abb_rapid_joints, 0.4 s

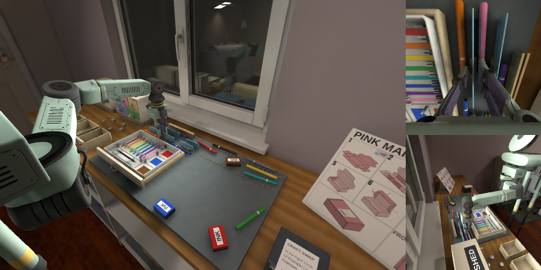R joints -69 103 101 80 75 81 -99, 744 294 48, 0 0 -100, 100 -1 0, 20. Torso joints 584. Base. Camera 207 -396 563, 67 51 -54, 61 -79 0
MoveAbsJ [-68.9,103.5,101.5,80.5,74.9,81.2,-98.8], vmax, fine, tool0;
g_MoveTo 19.9;
Set_torso [583.6];
Set_base [0.0,0.0,0.0];

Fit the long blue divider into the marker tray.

g_MoveTo 0.0;
Set_base [-0.1,0.0,0.0];
